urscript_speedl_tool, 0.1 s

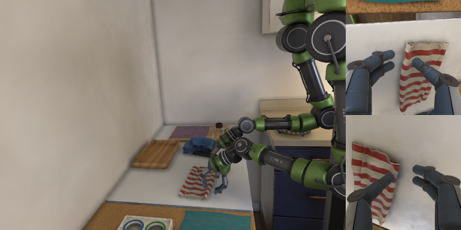R 193 591 1119, -25 96 9, 97 25 3, 32, tips 0 -25 145, 12 25 147, -12 24 147. L 113 590 903, -30 95 12, -89 -32 33, 31, tips 0 24 145, 12 -23 147, -12 -23 147. Base. Camera 644, -2 27 96, 100 9 0

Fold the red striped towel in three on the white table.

speedl(in_tool([0.007, -0.027, -0.045, -0.27, -0.09, 0.00]), a=5) # right
rq_move(190) # right
set_thumb([0.000, 0.000, 0.000]) # right
set_index([0.000, 0.000, 0.000]) # right
set_middle([0.000, 0.000, 0.000]) # right
speedl(in_tool([-0.002, 0.031, -0.039, 0.26, 0.00, 0.04]), a=5) # left
rq_move(194) # left
set_thumb([0.000, 0.000, 0.000]) # left
set_index([0.000, 0.000, 0.000]) # left
set_middle([0.000, 0.000, 0.000]) # left
set_base([0.000, 0.000, 0.00])
